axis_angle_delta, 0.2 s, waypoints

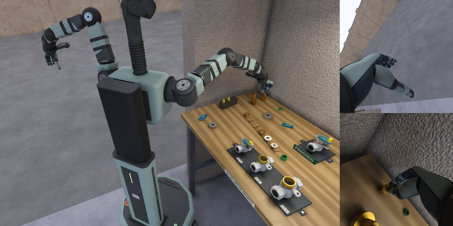R 640 -503 62, 0 -1 -100, 81 -59 1, 6, tips 13 28 104, 20 42 105, 6 51 106, -8 36 47. L 75 629 319, 0 3 -100, -31 -95 -2, 81, tips 13 10 103, 18 -89 104, 3 -89 105, -11 -90 102. Base. Camera -698 -569 810, 71 41 -58, 46 -89 -7

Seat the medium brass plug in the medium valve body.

right position: 0.0 0.0 0.0; gripper: 0.8; thumb: 0.0 -0.1 0.0; index: 0.0 0.1 -0.1; middle: 0.0 0.1 0.0; ring: 0.0 0.0 0.0
left position: 0.0 0.0 0.0
base: 0.0 0.0 0.0
